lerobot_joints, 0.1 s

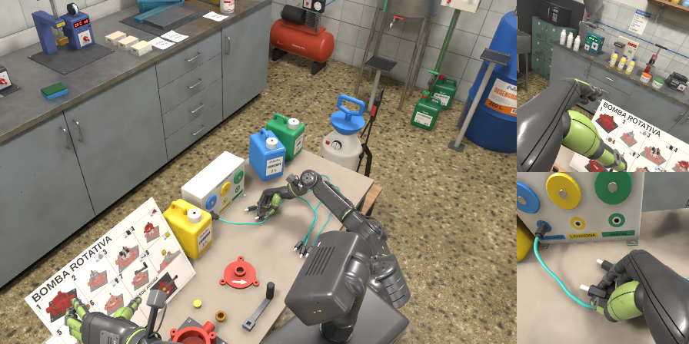R joints 47 44 -29 59 95 -68 1, 587 -309 14, -16 68 -71, 99 11 -11, 3, tips 18 35 124, 16 61 125, 6 44 63, -10 42 56, -22 42 51. L joints 30 86 37 144 75 -101 117, 335 340 406, 79 -33 -52, -48 -86 -18, 96, tips 15 12 123, 21 -106 124, 4 -106 125, -13 -107 122, -28 -104 102. Torso joints 352. Base. Camera -193 432 1180, 55 -50 -66, -64 -76 4
{"right_j1.pos": 46.8, "right_j2.pos": 44.1, "right_j3.pos": -29.5, "right_j4.pos": 58.8, "right_j5.pos": 94.6, "right_j6.pos": -68.1, "right_j7.pos": 1.1, "right_grip.pos": 3, "right_thumb_x.pos": 17.7, "right_thumb_y.pos": 35.1, "right_thumb_z.pos": 124.2, "right_index_x.pos": 15.8, "right_index_y.pos": 61.4, "right_index_z.pos": 124.9, "right_middle_x.pos": 6.5, "right_middle_y.pos": 44.5, "right_middle_z.pos": 63.2, "right_ring_x.pos": -10.3, "right_ring_y.pos": 42.4, "right_ring_z.pos": 56.2, "right_little_x.pos": -21.8, "right_little_y.pos": 41.9, "right_little_z.pos": 51.2, "left_j1.pos": 29.7, "left_j2.pos": 86.2, "left_j3.pos": 37.1, "left_j4.pos": 143.9, "left_j5.pos": 75.2, "left_j6.pos": -100.9, "left_j7.pos": 117.1, "left_grip.pos": 100, "left_thumb_x.pos": 15.0, "left_thumb_y.pos": 12.0, "left_thumb_z.pos": 123.1, "left_index_x.pos": 21.1, "left_index_y.pos": -105.6, "left_index_z.pos": 124.2, "left_middle_x.pos": 3.9, "left_middle_y.pos": -106.2, "left_middle_z.pos": 125.3, "left_ring_x.pos": -12.6, "left_ring_y.pos": -106.9, "left_ring_z.pos": 121.5, "left_little_x.pos": -28.1, "left_little_y.pos": -104.4, "left_little_z.pos": 102.2, "t1.pos": 351.8, "forward.pos": 0.0, "left.pos": 0.0, "turn_left.pos": 0.0}

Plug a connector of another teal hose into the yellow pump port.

{"right_j1.pos": 46.6, "right_j2.pos": 43.9, "right_j3.pos": -29.8, "right_j4.pos": 58.4, "right_j5.pos": 94.3, "right_j6.pos": -68.3, "right_j7.pos": 1.0, "right_grip.pos": 0, "right_thumb_x.pos": 18.7, "right_thumb_y.pos": 62.1, "right_thumb_z.pos": 112.2, "right_index_x.pos": 19.9, "right_index_y.pos": 35.7, "right_index_z.pos": 114.0, "right_middle_x.pos": 6.5, "right_middle_y.pos": 44.5, "right_middle_z.pos": 63.1, "right_ring_x.pos": -10.7, "right_ring_y.pos": 43.1, "right_ring_z.pos": 55.9, "right_little_x.pos": -21.3, "right_little_y.pos": 41.1, "right_little_z.pos": 51.4, "left_j1.pos": 29.7, "left_j2.pos": 86.4, "left_j3.pos": 37.0, "left_j4.pos": 143.9, "left_j5.pos": 75.2, "left_j6.pos": -100.7, "left_j7.pos": 117.2, "left_grip.pos": 100, "left_thumb_x.pos": 15.0, "left_thumb_y.pos": 11.9, "left_thumb_z.pos": 123.1, "left_index_x.pos": 21.1, "left_index_y.pos": -105.6, "left_index_z.pos": 124.2, "left_middle_x.pos": 3.9, "left_middle_y.pos": -106.2, "left_middle_z.pos": 125.3, "left_ring_x.pos": -12.6, "left_ring_y.pos": -106.9, "left_ring_z.pos": 121.5, "left_little_x.pos": -28.1, "left_little_y.pos": -104.4, "left_little_z.pos": 102.2, "t1.pos": 351.6, "forward.pos": 0.1, "left.pos": 0.1, "turn_left.pos": 0.0}
